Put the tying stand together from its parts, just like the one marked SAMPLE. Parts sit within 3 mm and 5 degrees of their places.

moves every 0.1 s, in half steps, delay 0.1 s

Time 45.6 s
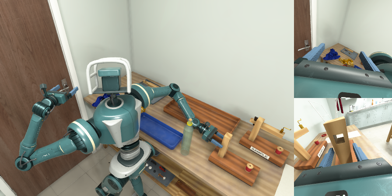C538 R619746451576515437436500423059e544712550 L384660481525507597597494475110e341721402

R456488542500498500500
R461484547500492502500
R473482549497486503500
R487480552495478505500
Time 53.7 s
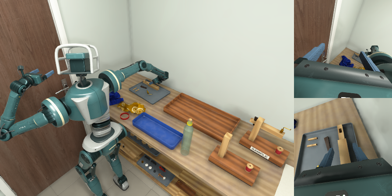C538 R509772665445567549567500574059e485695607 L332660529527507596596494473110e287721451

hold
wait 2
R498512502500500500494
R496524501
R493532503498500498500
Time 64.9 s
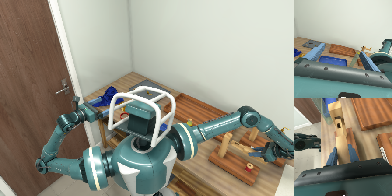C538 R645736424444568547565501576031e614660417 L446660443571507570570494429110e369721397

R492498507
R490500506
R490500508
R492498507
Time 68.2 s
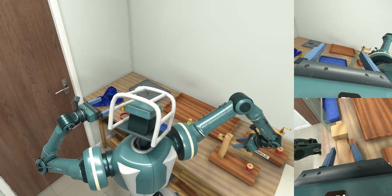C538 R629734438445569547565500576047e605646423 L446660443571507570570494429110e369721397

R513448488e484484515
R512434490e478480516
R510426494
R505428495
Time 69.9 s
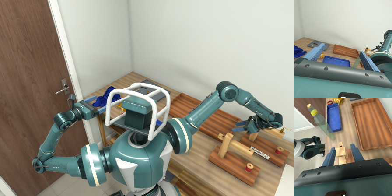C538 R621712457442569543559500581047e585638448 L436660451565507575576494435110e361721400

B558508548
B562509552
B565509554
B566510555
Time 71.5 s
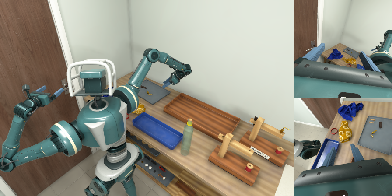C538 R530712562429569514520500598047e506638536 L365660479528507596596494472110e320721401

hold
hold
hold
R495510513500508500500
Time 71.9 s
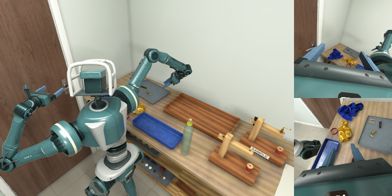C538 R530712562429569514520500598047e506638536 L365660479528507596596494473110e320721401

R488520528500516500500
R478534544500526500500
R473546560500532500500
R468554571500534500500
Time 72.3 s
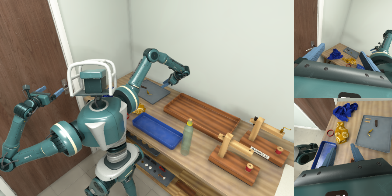C538 R526717570432569524534500594047e503639539 L365660479528507596596494473110e320721401

R465560576500536500500
R465562578500534500500
R465564578500534500500
R465566578500532498500
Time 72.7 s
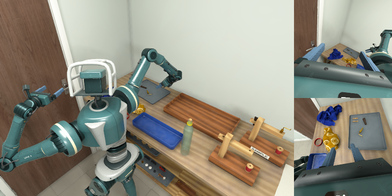C538 R519731587440569541557500582047e502642544 L365660479528507596596494473110e320721401

R465566576500532498500
R463568578500532500500
R465568576500530500500
R465570576500530498500
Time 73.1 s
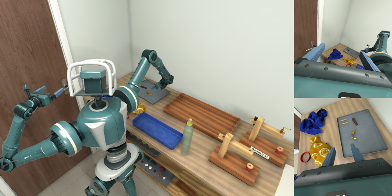C538 R511746604451569554574500567047e503648549 L365660479528507596596494473110e320721401

R465570576500532498500
R467568575502532498500
R467570575502532498500
R470570571500534498500
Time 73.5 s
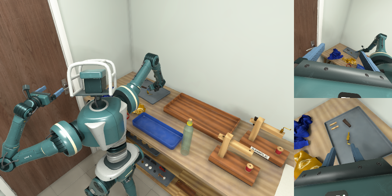C538 R504761620466568565588500547047e508659554 L365660479528507596596494473110e320721401

R472564562500532500500
R478548544500524500500
R487532530500516500500
R496516520502510498500
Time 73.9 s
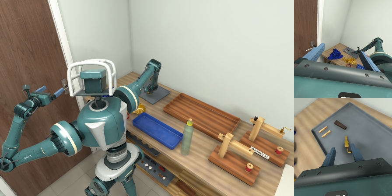C538 R499774632480568570596500528047e510671558 L365660479528507596596494473110e320721401

R498508510502506498500
R499502506
hold
hold
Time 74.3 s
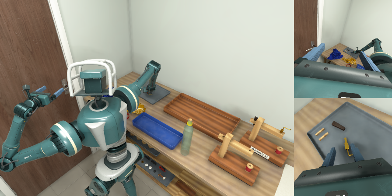C538 R498776634483568572597499524047e510672559 L365660479528507596596494473110e320721401

hold
hold
hold
R502500498
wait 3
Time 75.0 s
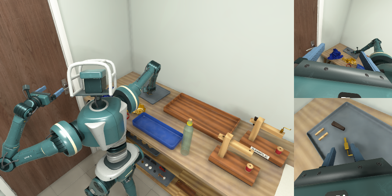C538 R499776634483568572597499524047e510672558 L365660479528507596596494473110e320721401

R504510509500500500480
R506518518
R506526518500502500500
R507526516
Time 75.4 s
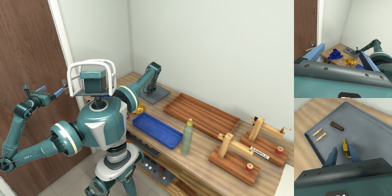C538 R500779637484568572597499523028e511677559 L365660479528507596596494473110e320721401

R504522511
R501514506
R500508502
hold
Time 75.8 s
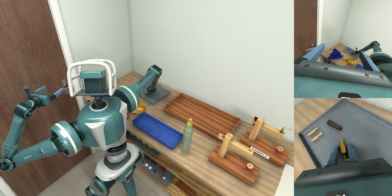C538 R500783638484568572597499523027e512682559 L365660479528507596596494473110e320721401

hold
hold
R500500500500500500472
hold
hold
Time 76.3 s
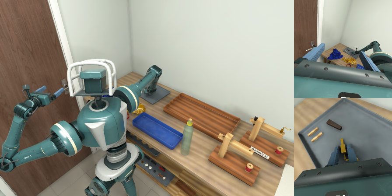C538 R500783638484568572597499523016e512682559 L365660479528507596596494473110e320721401

hold
hold
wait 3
R500486500
R500470500
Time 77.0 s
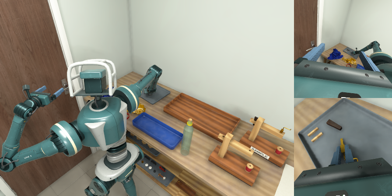C538 R500782638484568572597499523013e512681559 L365660479528507596596494473110e320721401

R500448500
R502434498
R502418500
R500410500
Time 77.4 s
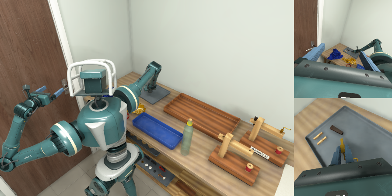C538 R500770638484568572597499523013e510668556 L365660479528507596596494473110e320721401

R500406500500500498500e497430467
R502410500e505442460
R500424500e517460459
R500446500e524480464
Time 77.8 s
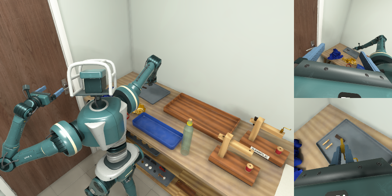C538 R500750638484567572597498523013e512656548 L365661479528507596596494473110e320721401

R502472500e517494479
Re508500493
hold
hold
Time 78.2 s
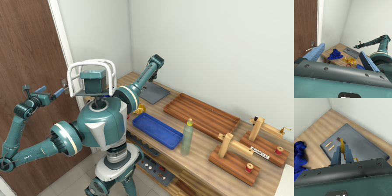C538 R500745638484568572597498523013e514655545 L365660479528507596596493473110e320721401

B499500499
B494499495
B485499488
B474498480
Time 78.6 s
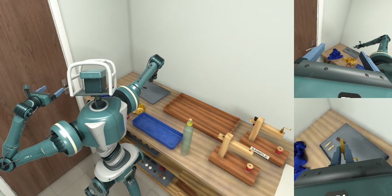C538 R503745637485568572597498522013e518655543 L366661479529507595596493472110e321721401

R502498498 B464498471
B454497463
B447497457
B441497452
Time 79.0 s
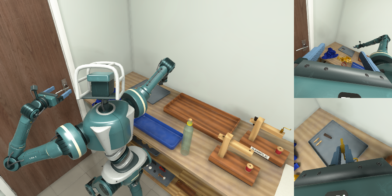C538 R535745619492568573599498513013e542655522 L383661475538507592592493463110e332721402

B437497449
B434497447
B433497445
B434497445
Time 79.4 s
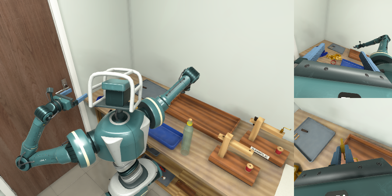C538 R582745584503568574600498497013e575655486 L410660465552507585585493449110e348721401

B437497448
B441497452
B447497457
B455497463
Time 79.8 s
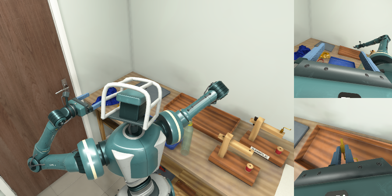C538 R623745543514567572598498482013e600655449 L434660452564507576577494436110e363721399

B464498470
B473498478
B483499487
B494499495
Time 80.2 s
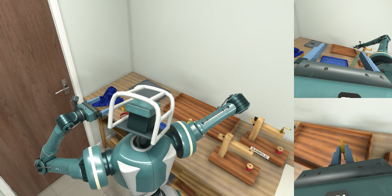C538 R642745518520567571597498474013e609655430 L446660443570507571571494430110e370721396

hold
hold
hold
hold
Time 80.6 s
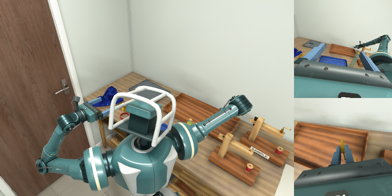C538 R642745518521568571596498473013e609655430 L447661444571507570571493430110e370721397

hold
hold
R502496490495502503500
R502492480489502506500
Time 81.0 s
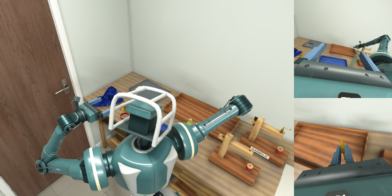C538 R642745518521568571596498473013e610655430 L447660443571507570571494430110e370721397

R501490469481504510500
R499488457474504515500
R500484443470506516500e509512451
R502480433469506518500
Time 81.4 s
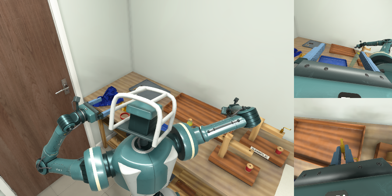C538 R643743509517580558595502469013e616663413 L447660443571507570571493430110e370721397

R504478427469506518500
R504476423468508518500
R505474419465508519500
R506472417467508519500
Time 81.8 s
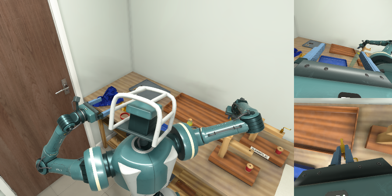C538 R644738493508593537592507462013e615660406 L447660443571507570571493430110e370721397

R507472413467508519500
R507472411468508518500
R507472411466508517500
R507472411466508517500
